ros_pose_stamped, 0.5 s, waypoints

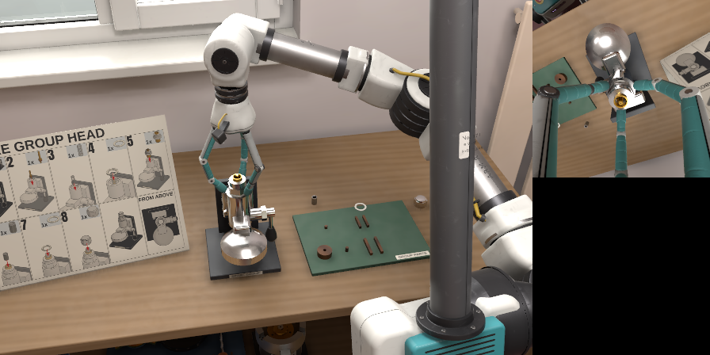R 570 180 188, 0 0 -100, 87 49 0, 42, tips 0 -27 199, 24 14 199, -24 13 199. Base. Camera -351 365 928, 76 -20 -61, -27 -96 -2
pose: {position: {x: 0.5696, y: 0.1802, z: 0.1885}, orientation: {x: 0.504, y: 0.864, z: -0.001, w: 0.001}}
gripper: {position: 0.0419}
thumb: {thumb_x: 0.0000, thumb_y: -0.0271, thumb_z: 0.1995}
index: {index_x: 0.0240, index_y: 0.0137, index_z: 0.1993}
middle: {middle_x: -0.0236, middle_y: 0.0135, middle_z: 0.1994}
base: {forward: 0.0000, left: 0.0000, turn_left: 0.000}

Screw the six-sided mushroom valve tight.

pose: {position: {x: 0.5697, y: 0.1807, z: 0.1894}, orientation: {x: 0.499, y: 0.867, z: 0.000, w: -0.001}}
gripper: {position: 0.0189}
thumb: {thumb_x: 0.0000, thumb_y: -0.0233, thumb_z: 0.1995}
index: {index_x: 0.0163, index_y: 0.0098, index_z: 0.1993}
middle: {middle_x: -0.0207, middle_y: 0.0120, middle_z: 0.1986}
base: {forward: -0.0001, left: 0.0002, turn_left: 0.000}
